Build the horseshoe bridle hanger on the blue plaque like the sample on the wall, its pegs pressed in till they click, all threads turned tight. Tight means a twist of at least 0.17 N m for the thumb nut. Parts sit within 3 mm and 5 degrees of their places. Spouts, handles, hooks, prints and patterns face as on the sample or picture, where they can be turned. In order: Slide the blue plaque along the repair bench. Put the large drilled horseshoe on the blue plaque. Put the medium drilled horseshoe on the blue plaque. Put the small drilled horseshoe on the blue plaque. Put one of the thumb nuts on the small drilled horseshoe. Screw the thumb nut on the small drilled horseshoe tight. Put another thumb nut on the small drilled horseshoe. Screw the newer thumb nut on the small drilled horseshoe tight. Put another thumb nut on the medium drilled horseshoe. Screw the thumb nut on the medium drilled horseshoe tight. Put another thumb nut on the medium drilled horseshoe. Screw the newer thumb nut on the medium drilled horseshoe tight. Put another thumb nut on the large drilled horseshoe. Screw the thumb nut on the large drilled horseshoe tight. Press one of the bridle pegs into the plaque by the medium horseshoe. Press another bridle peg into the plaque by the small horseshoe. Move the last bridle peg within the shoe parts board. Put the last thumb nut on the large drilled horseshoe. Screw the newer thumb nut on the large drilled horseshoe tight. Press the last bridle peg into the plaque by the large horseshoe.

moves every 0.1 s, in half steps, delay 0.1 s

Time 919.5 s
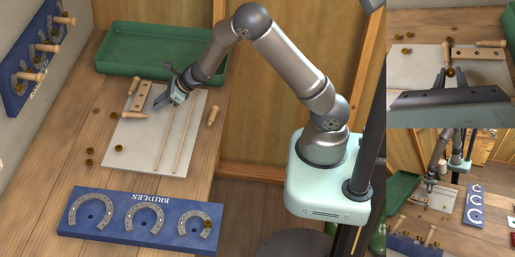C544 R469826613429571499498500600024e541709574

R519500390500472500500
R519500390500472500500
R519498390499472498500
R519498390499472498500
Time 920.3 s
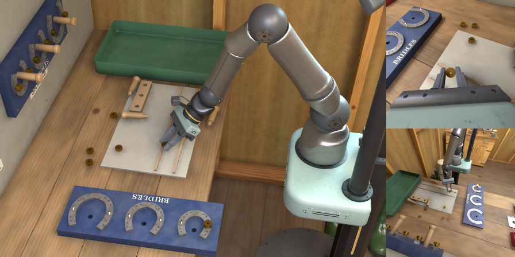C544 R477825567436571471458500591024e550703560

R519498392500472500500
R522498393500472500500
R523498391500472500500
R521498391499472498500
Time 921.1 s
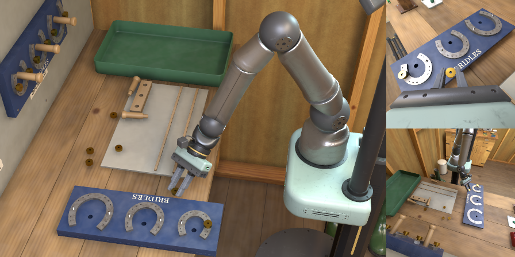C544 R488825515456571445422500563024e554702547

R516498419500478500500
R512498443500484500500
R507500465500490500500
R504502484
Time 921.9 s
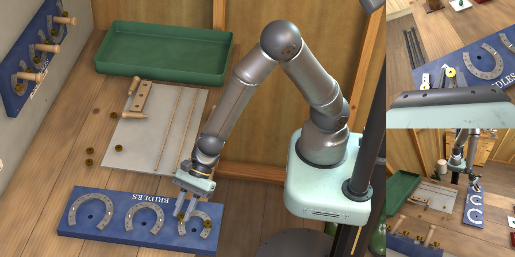C544 R491825500463571440415500552024e554703543

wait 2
R500506500
R501510502
R500512500
R500512500
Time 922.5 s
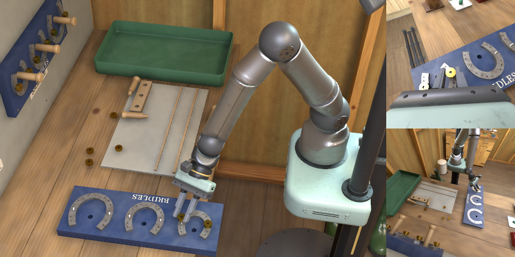C544 R491827501463571440415500552024e553704543

R500514500
R500514500
R500510500
hold
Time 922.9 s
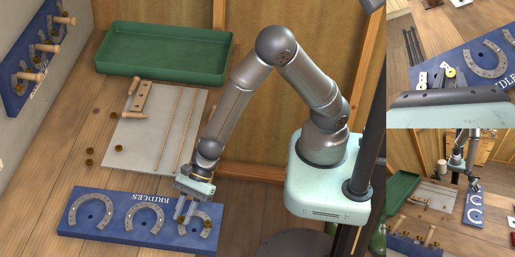C544 R491829501463571440415500552024e551706541

hold
R500502500500500500510
R500502500500500500509
hold
hold
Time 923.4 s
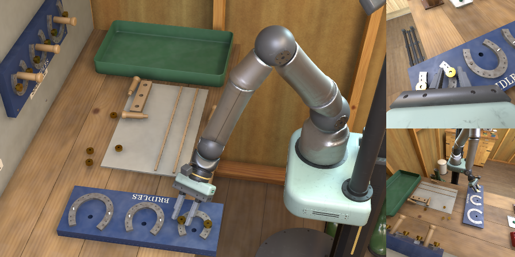C544 R491830501463571440415500552033e551706541

R500500500503500497500
R500500500509500494500
R502500499516500490500
R502502501523500486500
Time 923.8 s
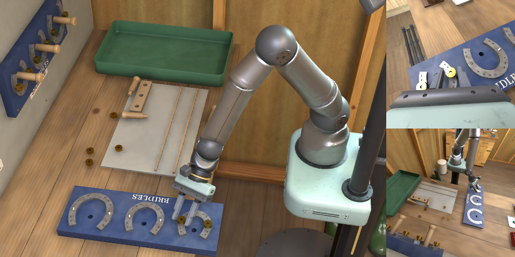C544 R491830501466575444415500552033e552705542

R502502501527500483500e514492496
R499500502527500483500e518498475
R498500501527500485500
R501502502528500482500
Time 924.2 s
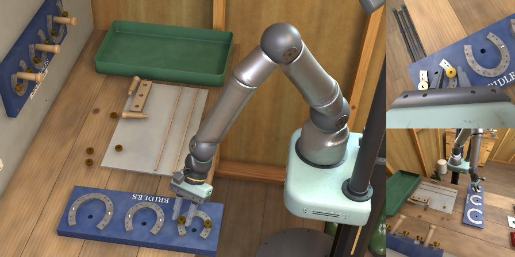C544 R491830501476588460415500552033e556704537

R503504503530500482500
R503504503530500482500
R503502503530500482500
R502502506530502482500
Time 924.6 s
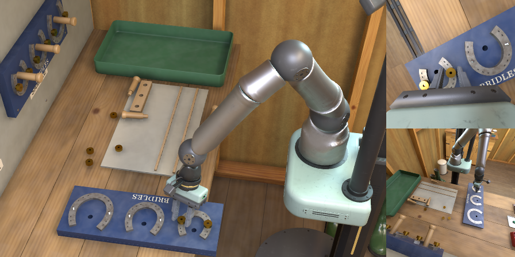C544 R491830501489597481414500552033e561709522

R501502504527502485500
R501502502520500489500
R502502501513480493500
R501500502505438497500
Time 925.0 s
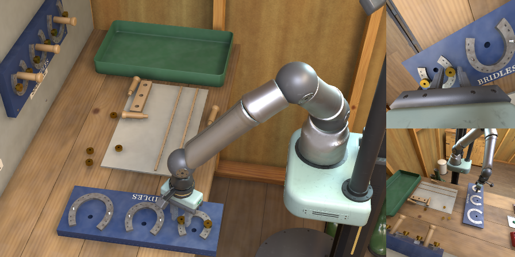C544 R491831502499600499414500550033e561715513

R500500500502408499500
R500500500500398500500
R500500500500398500500
R498500501500398500500
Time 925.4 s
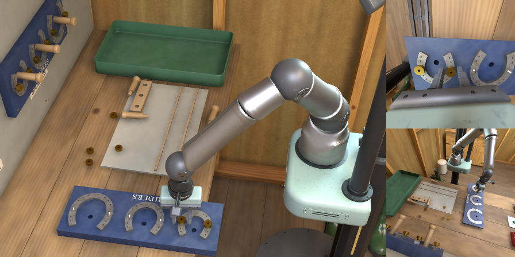C544 R492831502500600500401500483033e557712520

R502500499499398498500
R500500500499398498500
R500500500498398501500
R499500498498398501500
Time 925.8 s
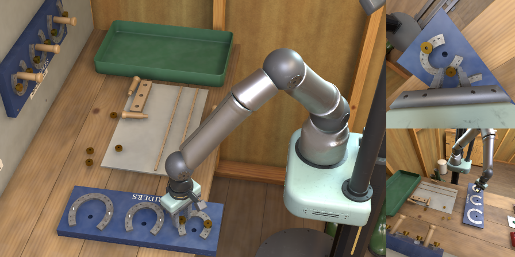C544 R492831502500600500443500418033e553711527

R500500500500396500500
R500500500500396500500
R500500500500398500500
R500500500500398500500
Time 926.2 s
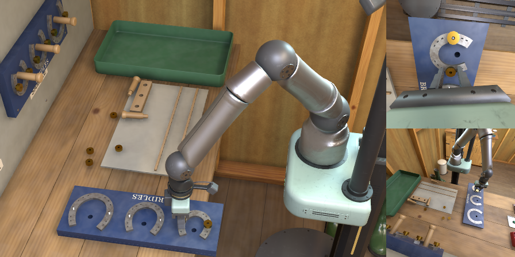C544 R492831502500600500519500402033e549710534

R500500500500398500500
R500498500500398500500
R500500500500398500500
R500500500500398500500
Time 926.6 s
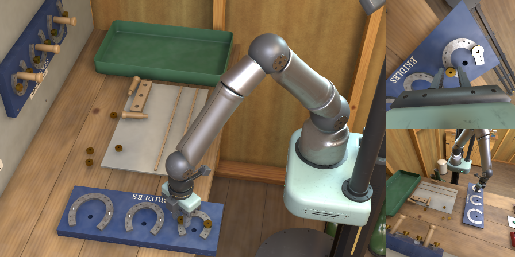C544 R492830502500600500584500445033e545710541

R500500500500398500500
R500500500500396500500
R500502500500396500500
R500502500500398500500
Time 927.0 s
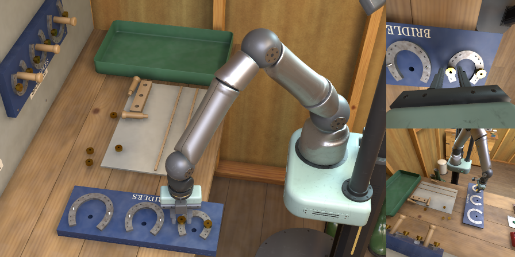C544 R492831502500600500595500532033e541711548

R500500500500398500500e485506522
R500498500500398500500
R502500499500398500500
R501502502500398500500
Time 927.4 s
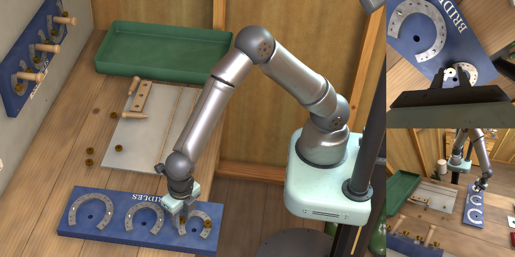C544 R492830502500600500553500585033e537713554

R500500500500398500500
R500500500500398500500
R498500501500398500500
R500500500500396500500
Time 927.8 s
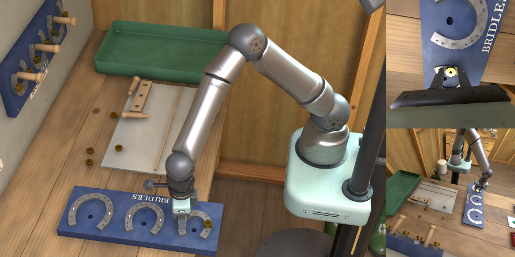C544 R492831502500600500476500597033e533717561

R500500500500418500500
R500500500500460500500
hold
hold
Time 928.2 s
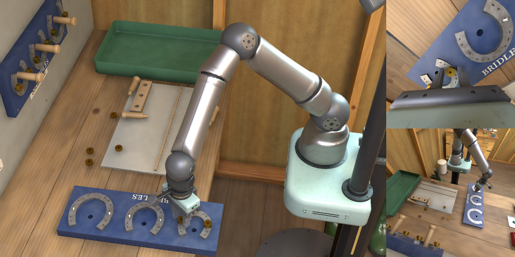C544 R491830502500600500434500575033e530719564

R500502500500500500467
hold
hold
hold
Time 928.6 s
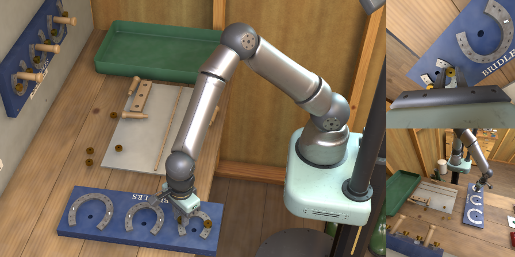C544 R491831502500600500434500575023e530719564

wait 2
R500500500500546500500
R500500500500594500500
R500500500500608500500
R500500500500608500500
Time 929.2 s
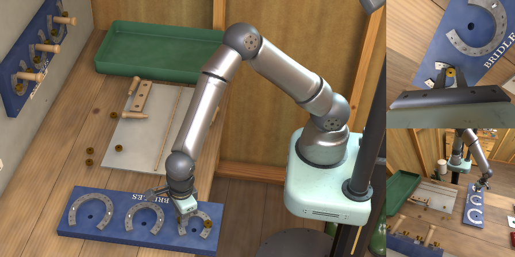C544 R491831502500600500474500597022e534716559

R500500500500608500500
R500500500500608500500
R500500500500608500500
R500500500500606500500
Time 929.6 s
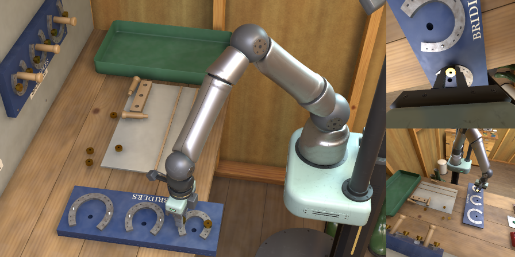C544 R492831502500600500554500584022e538713552

R500500500500608500500
R500500500500608500500
R500500500500608500500
R500500500500608500500
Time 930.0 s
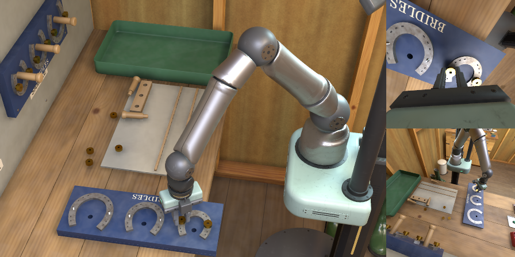C544 R492831502500600500600500505022e542711545

R500500500500608500500
R500500500500608500500
R500500500500608500500e521498463
R500500500500608500500
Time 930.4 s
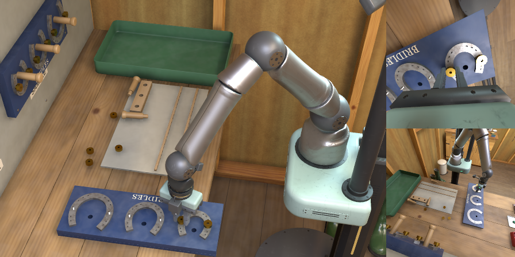C544 R492831502500600500578500437022e547710538

R500500500500606500500
R500500500500608500500
R500500500500608500500
R500500500500608500500
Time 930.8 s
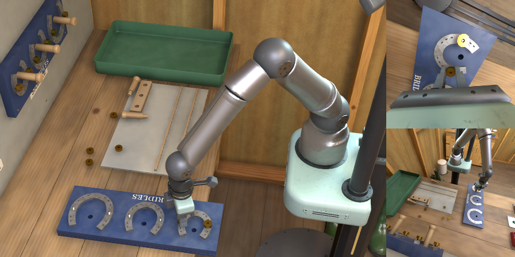C544 R492831502500600500505500400022e551710531

R500500500500608500500
R500500500500608500500
R500500500500608500500
R500500500500608500500
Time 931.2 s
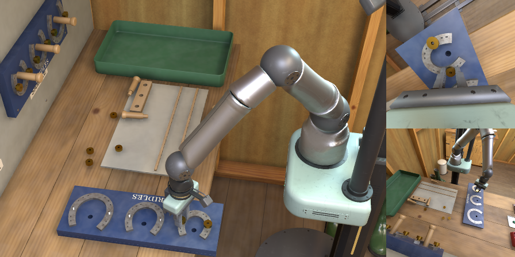C544 R492831502500600500429500429022e555711524

R501500502500608500500
R501500502500608500500
R501500502500606500500
R501500502500606500500
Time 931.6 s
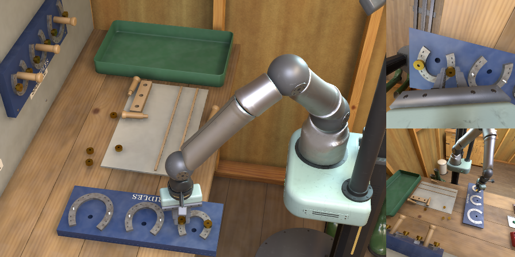C544 R492831502500600499401500515022e558713518

R501500502502608499500e522518457
R501500502502608499500
R501500502502608499500
R501500502500602500500
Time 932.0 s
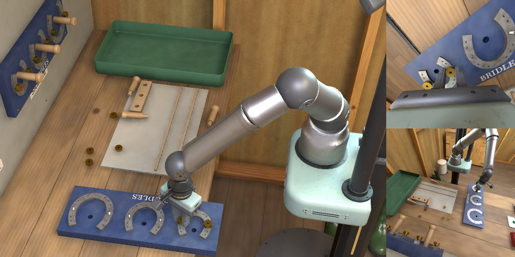C544 R492831502500600500445500584022e563717509

R500500500500562500500
hold
R500500500502502499500
hold
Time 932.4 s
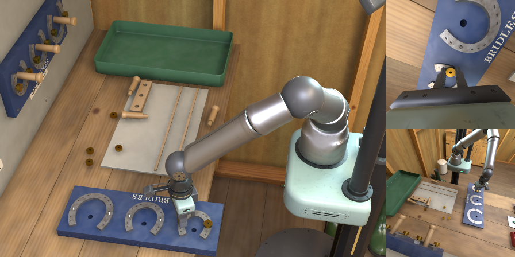C544 R492831502500600500470500595022e564718507

hold
R500500500500500500511
hold
hold
